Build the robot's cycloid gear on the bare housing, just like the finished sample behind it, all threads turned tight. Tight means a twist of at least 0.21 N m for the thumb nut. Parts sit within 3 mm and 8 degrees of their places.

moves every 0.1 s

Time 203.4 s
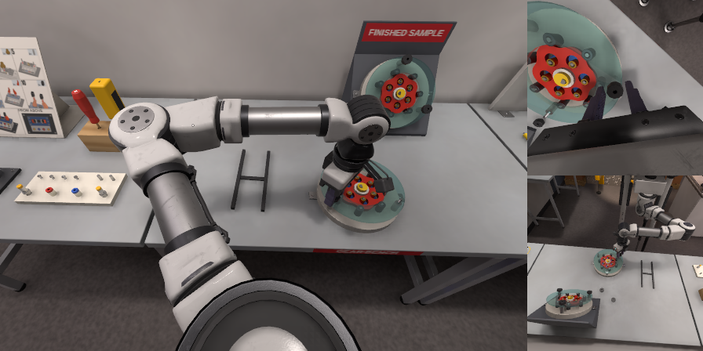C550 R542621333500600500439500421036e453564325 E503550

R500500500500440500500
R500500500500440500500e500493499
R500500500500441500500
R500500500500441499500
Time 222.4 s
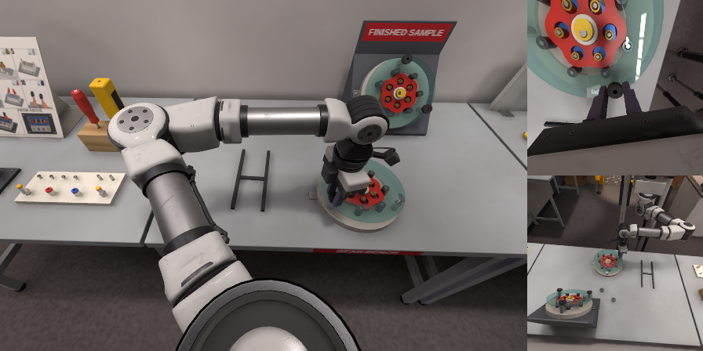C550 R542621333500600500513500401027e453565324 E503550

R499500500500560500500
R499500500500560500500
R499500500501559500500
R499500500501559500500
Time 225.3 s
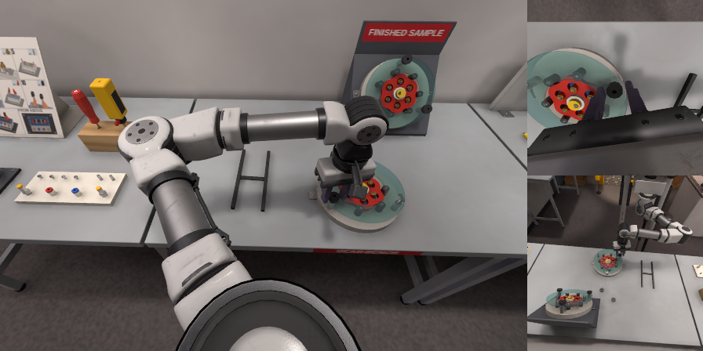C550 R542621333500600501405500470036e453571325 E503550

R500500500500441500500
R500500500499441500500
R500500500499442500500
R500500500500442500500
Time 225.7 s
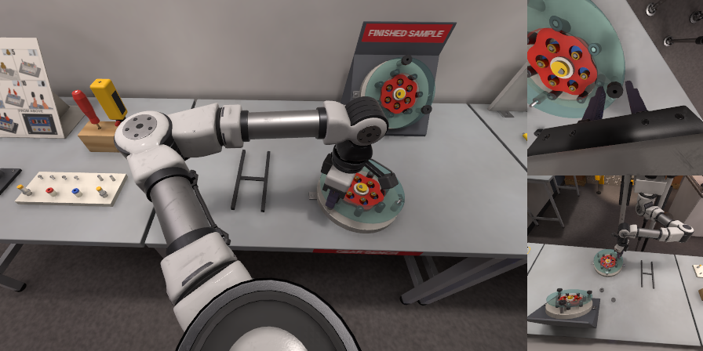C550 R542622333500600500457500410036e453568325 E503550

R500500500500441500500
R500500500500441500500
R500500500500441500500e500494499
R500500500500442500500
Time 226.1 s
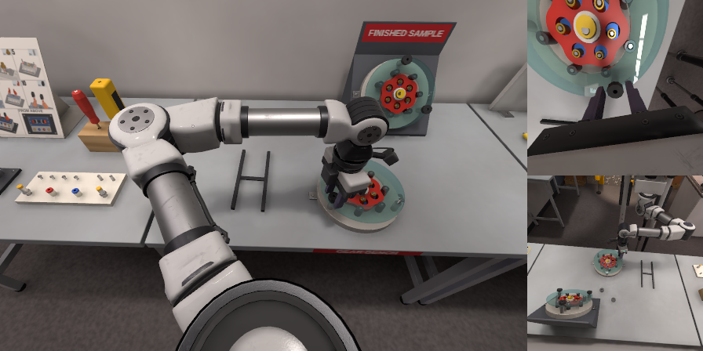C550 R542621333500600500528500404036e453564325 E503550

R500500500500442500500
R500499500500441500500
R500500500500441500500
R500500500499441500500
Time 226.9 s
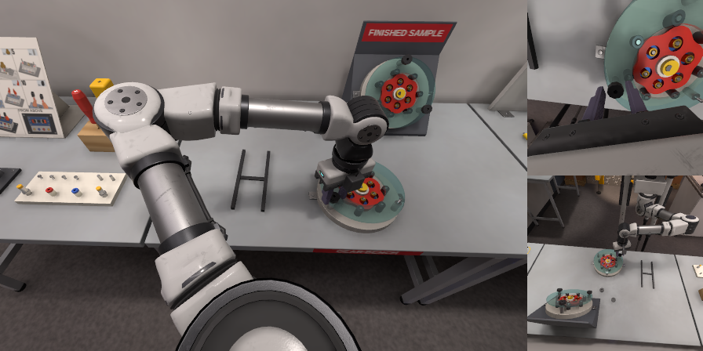C550 R542621333500600500589500545036e453555323 E503550

R500500500500445500500
R500500500500464500500e501493498
hold
hold
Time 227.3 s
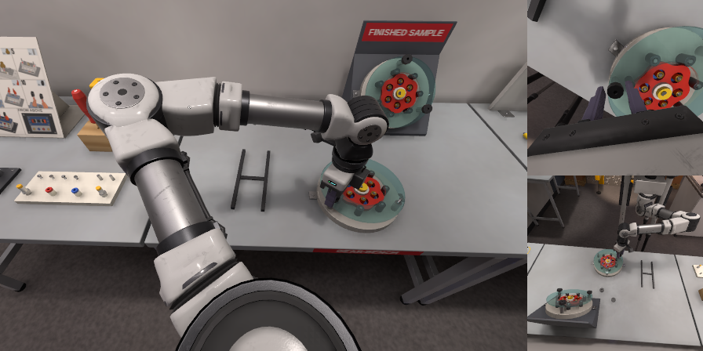C550 R542621333501600500563500578036e454551322 E503550

R500500500500500500464
hold
hold
hold
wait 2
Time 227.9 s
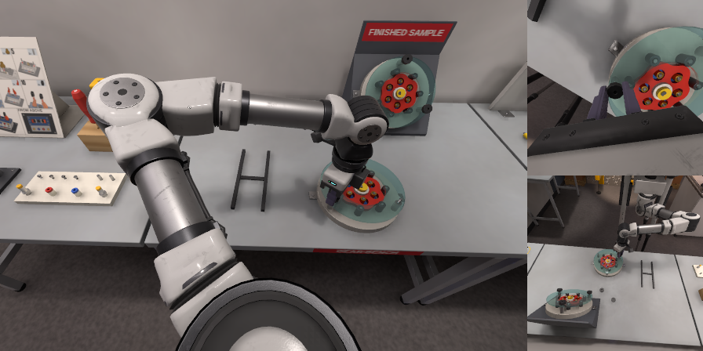C550 R542621333501600500563500578026e454551322 E503550

hold
hold
R500500500500523500500
R500500500500545500500
R500500500501556500500
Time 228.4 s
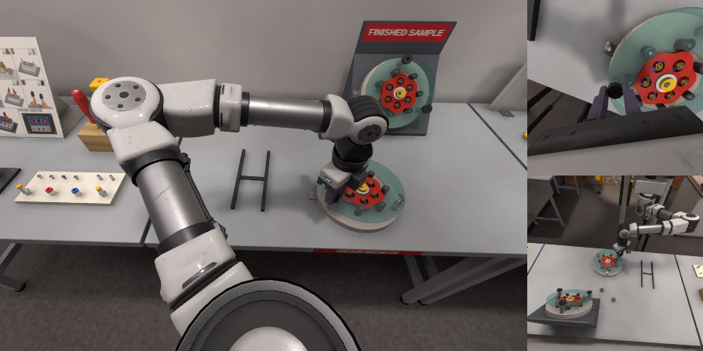C550 R542621333500600500583500556025e453553322 E503550

R500500500501557500500
R500500500501557500500
R500500500500557499500e499517503
R500500499500557499500
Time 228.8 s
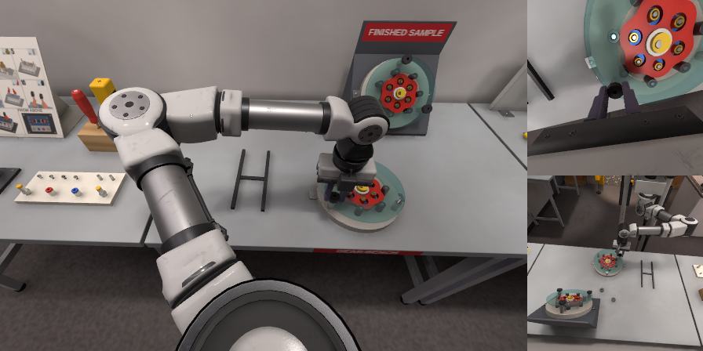C550 R542621333500600500598500479025e453558324 E503550

R499500499500558500500
R499500499500557500500
R499500500500557500500
R499500500500557500500
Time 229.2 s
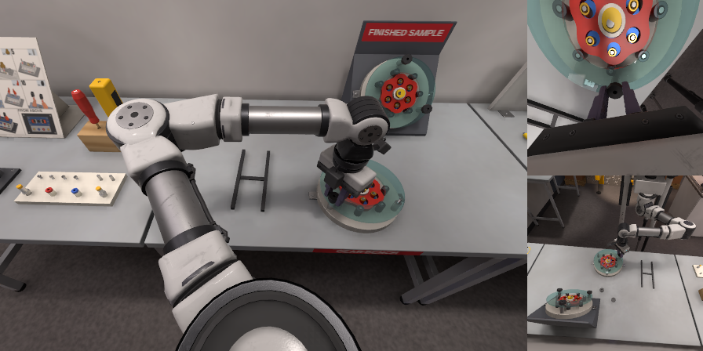C550 R542621333500600500553500415025e453563324 E503550

R499500500500557500500
R499500500500557500500
R499500500500557500500e498513501
R499500500500558500500
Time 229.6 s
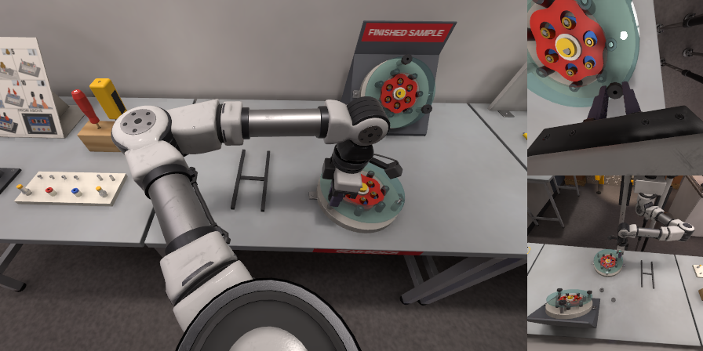C550 R542621333500600500476500403025e453567325 E503550

R499500500500558500500
R499500500500557500500
R499500500500557500500
R499500500500557500500
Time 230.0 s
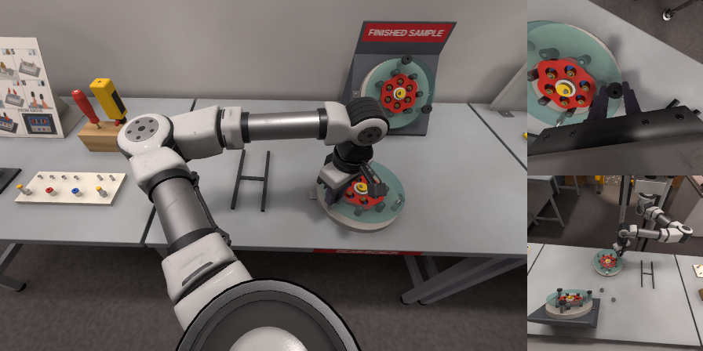C550 R542621333500600500413500451025e453570325 E503550

R499500500500557500500
R499500500500553500500
R499500500500549500500
R499500500500544500500e499507500
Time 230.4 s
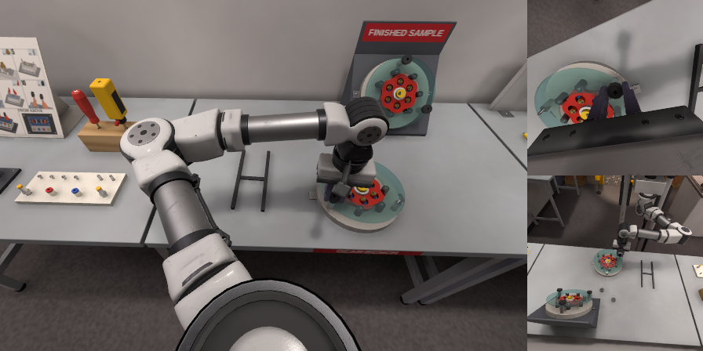C550 R542621333500600500403500523025e453572325 E503550

R499500500500538500500
R499500500500524500500
hold
hold
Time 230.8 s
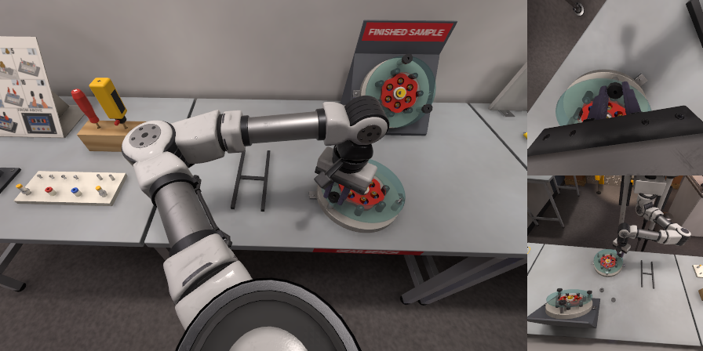C550 R542621333500600500417500556025e453574326 E503550

R500500500500501500500
hold
hold
R499500500500514500500
R499500500500525500500
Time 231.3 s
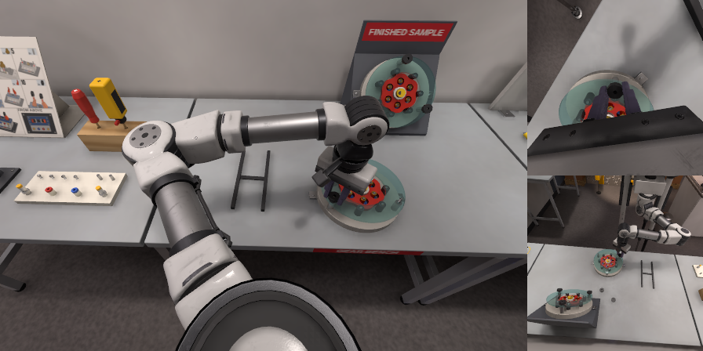C550 R542621333500600500424500565025e453574326 E503550

R499500500500521500500
hold
hold
hold
R500500500500502500510
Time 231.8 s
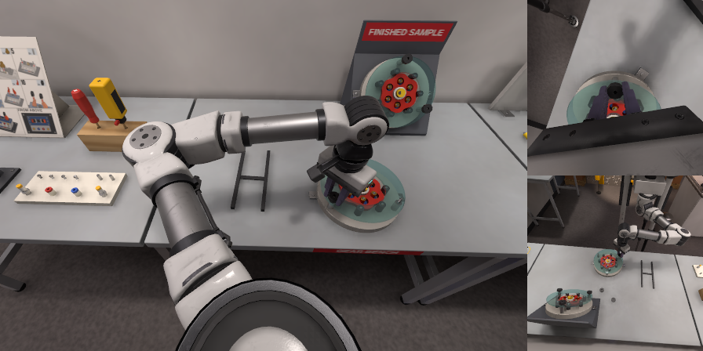C550 R542621333500600500432500574025e453574326 E503550

R500500500500501500508
hold
hold
hold
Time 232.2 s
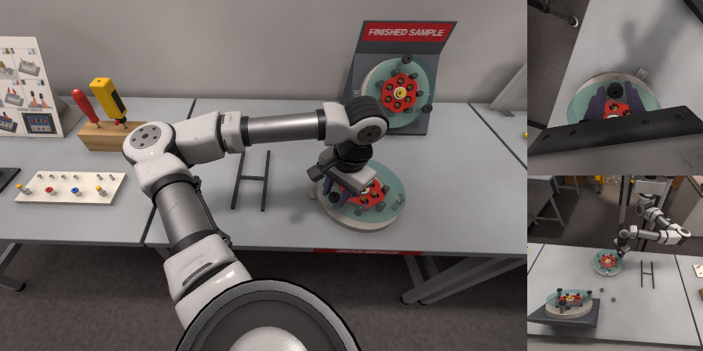C550 R542621333500600500433500574033e454574326 E503550

hold
R501497502500493500510
R502491504500479500500
R505486511500468500500
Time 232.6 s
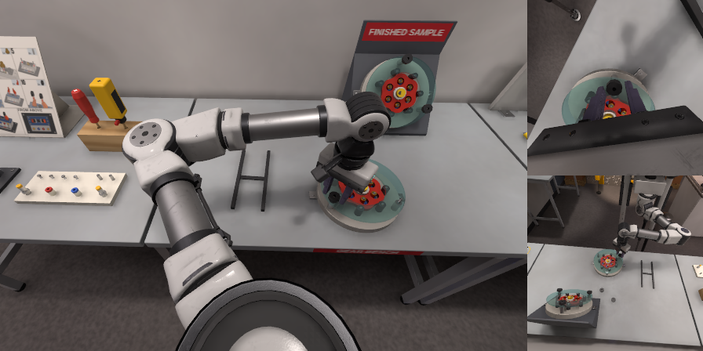C550 R543619334500600500420500561042e454573326 E503550

R508486520500464500500
R513490529500463500500e514491508
R516495535500463500500e519494510
R517498538500463500500e523495511
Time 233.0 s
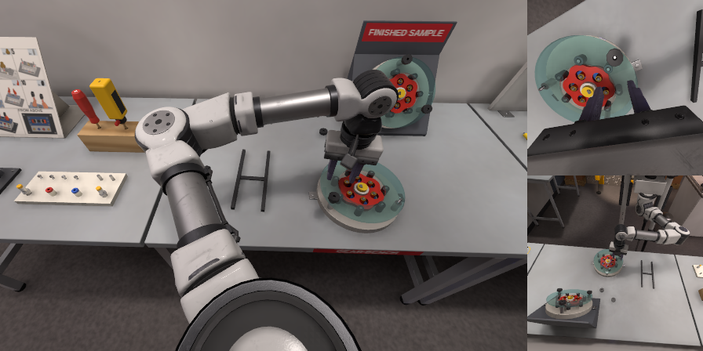C550 R548615346500600500401500513043e460569329 E503550

R518499540500464500500
R518499540500464500500
R518501540500464500500
R518501539501464500500
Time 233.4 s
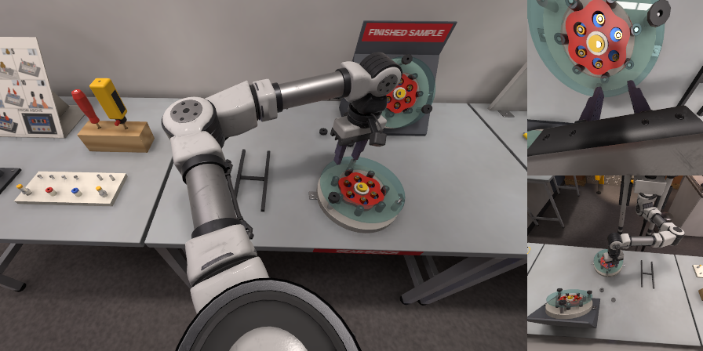C550 R555615363500600499407500462043e470567333 E503550

R518500539501464500500
R518500540501463500500
R518500540500463500500
R518501540500464500500
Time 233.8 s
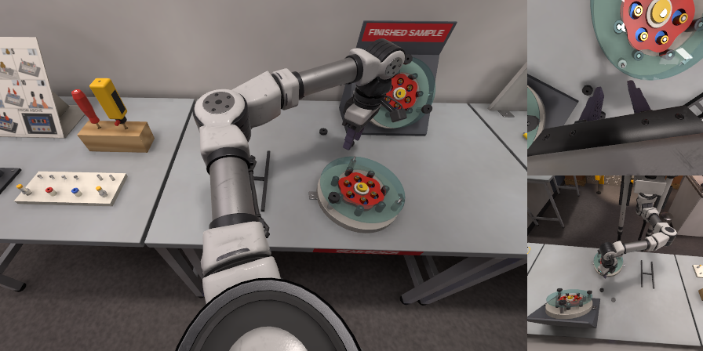C550 R563615379500600499439499421043e482565337 E503550

R518503539501464500500
R517508537501464500500
R515514533501463500500
R511520526501463500500
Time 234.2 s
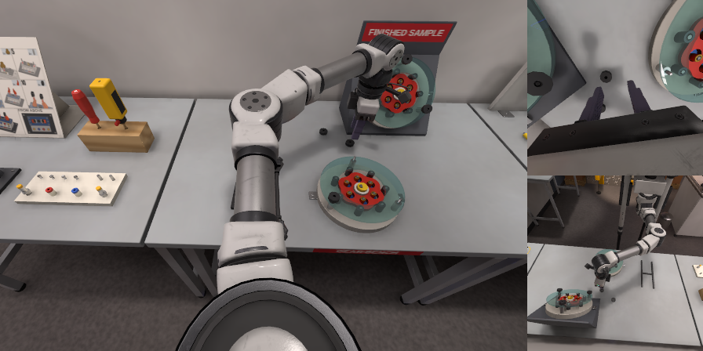C550 R569619393500600499486499401043e497566339 E503550

R508522516501464500500
R504520508501472500500
R501513503501485500500
R500507501
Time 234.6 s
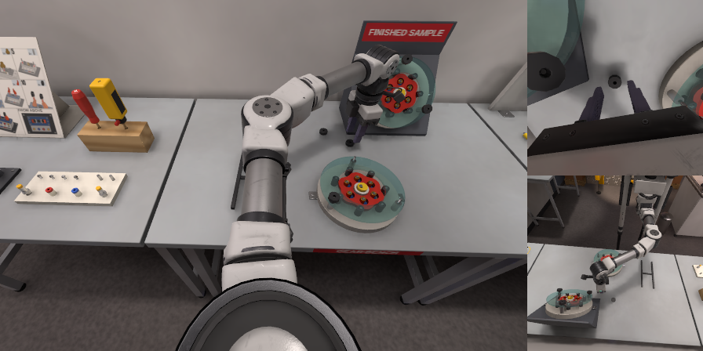C550 R570626397500600500518500402043e502569339 E503550

R500503500500500500500
hold
hold
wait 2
R498508500
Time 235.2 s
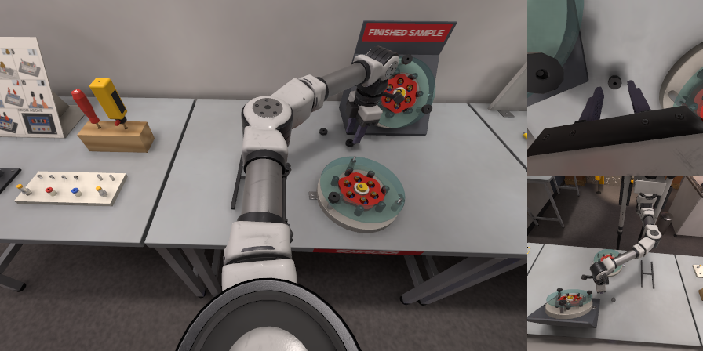C550 R570626397500600500518500402043e502570339 E503550

R497517501
R498521501
R500519501
R500513499
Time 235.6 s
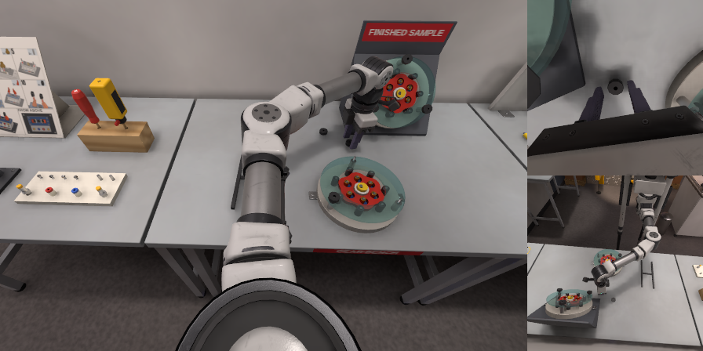C550 R570633397500600500518500402043e501573339 E503550

R500508500
hold
R500501500
hold
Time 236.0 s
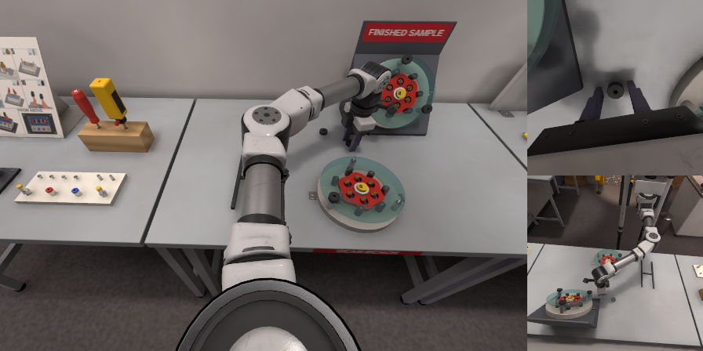C550 R570635397500600500518500402043e501574339 E503550

R500500500500500500460
R500500500500500500460
R500500500500500500460
hold
hold
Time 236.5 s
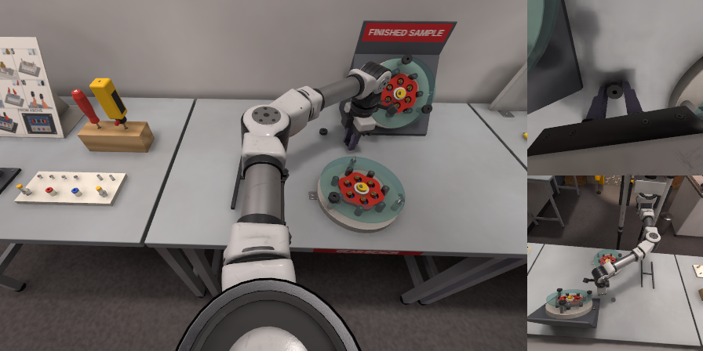C550 R570635397500600500518500402028e501574339 E503550

R500500500500500500472
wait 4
R500491500
R500482500
R500470498
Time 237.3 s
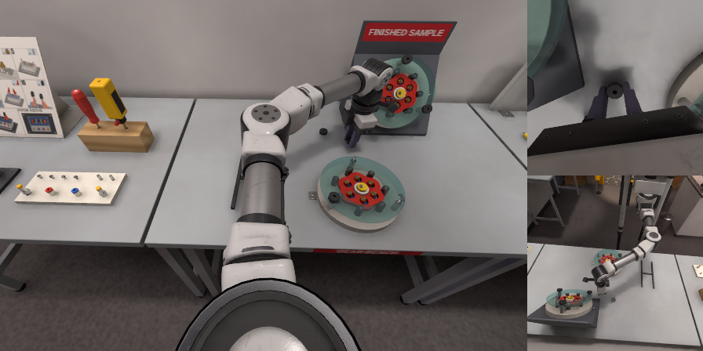C550 R570633397500600500518500402027e501573339 E503550

R501464494500499500500
R504461484500493500500e494484499
R506464472499487500500
R508475460499484500500
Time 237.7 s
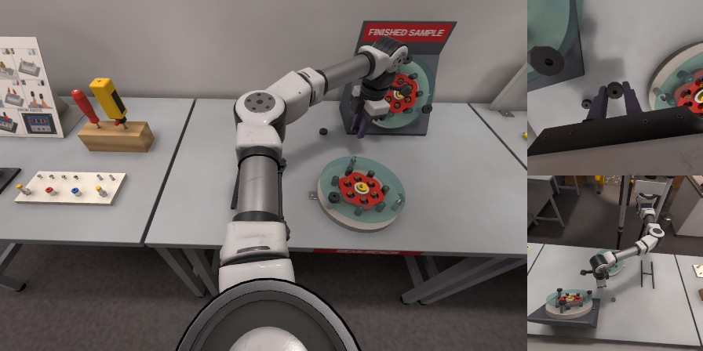C550 R571619392500600500524500403027e498566339 E503550

R510487452499483500500
R510497449500483501500
R511499448499483500500
R511500448499483500500
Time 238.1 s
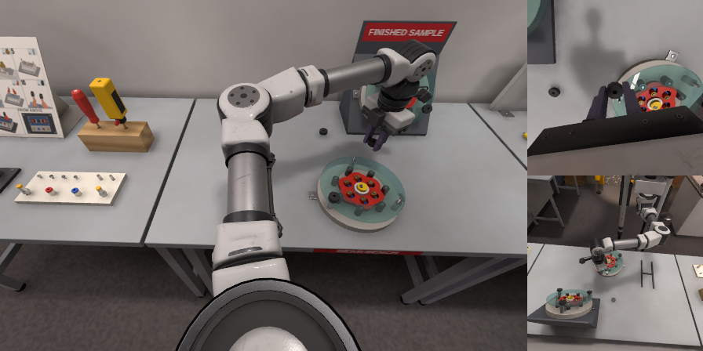C550 R575614371500600500549501413027e492563338 E503550

R511500448499483500500
R511501447499483500500
R511500448499483500500
R510501451500483500500
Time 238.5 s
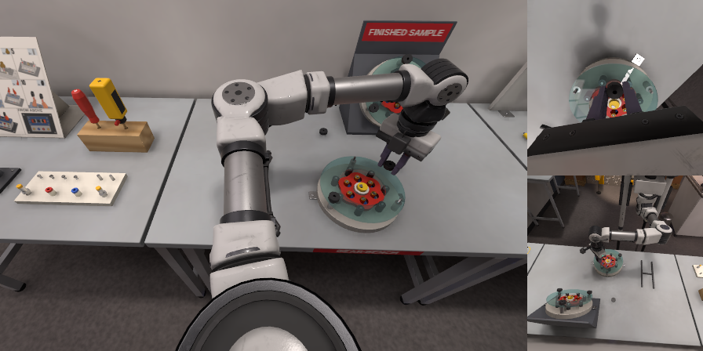C550 R579614350500600500568500427027e491561337 E503550

R510502455500484500500e507500501
R508505463499484500500e506501501
R506507472499484500500e506502501
R503507484499489500500e503500500
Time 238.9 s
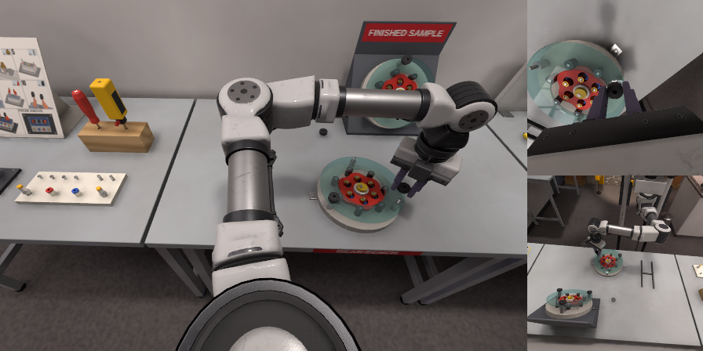C550 R583616334500600500583500444027e493561338 E503550

R501506492e502501500
Re500501500
hold
hold
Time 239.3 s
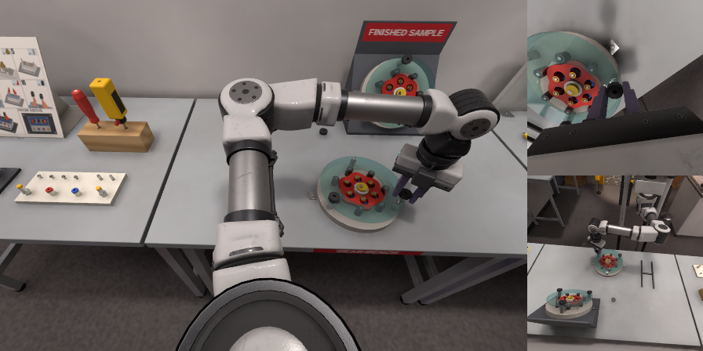C550 R583617332500600499585500448027e493561338 E503550

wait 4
R500502500
R500504500
R500506499
R500506499
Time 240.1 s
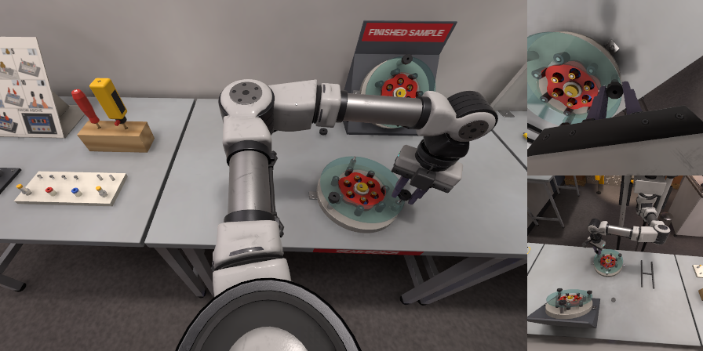C550 R583619332500600499585500448027e493562338 E503550

R500506500
R500506500
R500504500
R500500500
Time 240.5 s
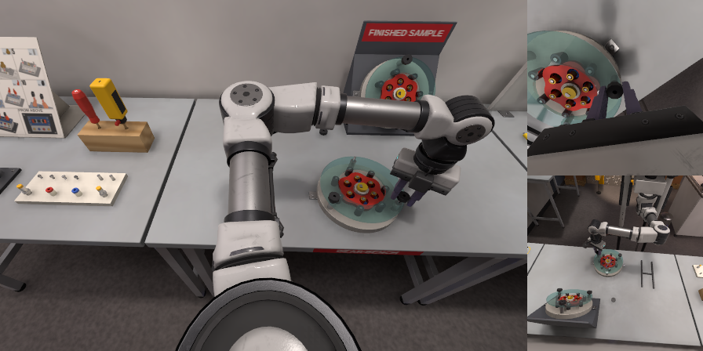C550 R583620332500600499585500448027e494562338 E503550

hold
hold
hold
hold
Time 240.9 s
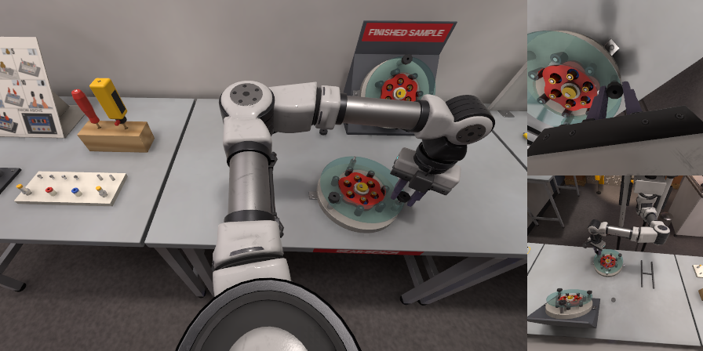C550 R583620332500600499585500448027e493562338 E503550

hold
R500496501
R500494501
R500495500
hold
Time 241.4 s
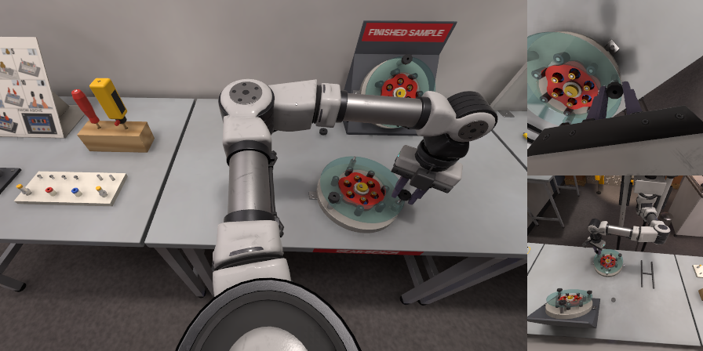C550 R583618332500600499585500448027e493561338 E503550

hold
hold
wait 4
R499502500
R499504499
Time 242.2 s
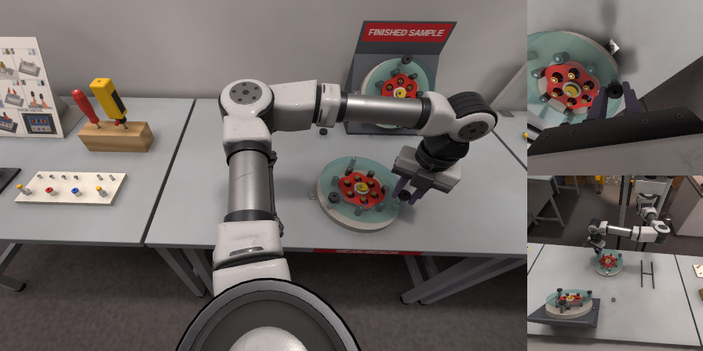C550 R583619332500600499585500448027e493561338 E503550

R499506499
R500506500
R500506500
hold
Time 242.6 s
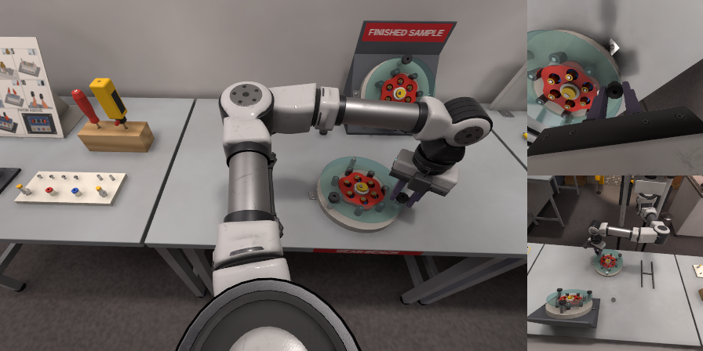C550 R583621332500600499585500448027e493562338 E503550

R500501500
hold
hold
R500500500500523500500
R500500500500546500500
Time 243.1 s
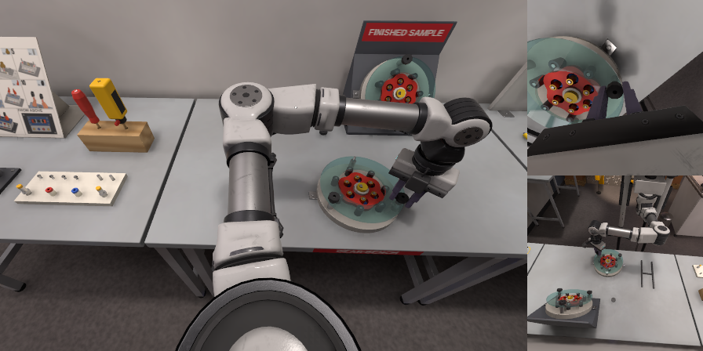C550 R583621332500600499573500432027e493563338 E503550

R500500500500558499500
R500500500500559499500
R501500499500559499500
R501501499500559499500
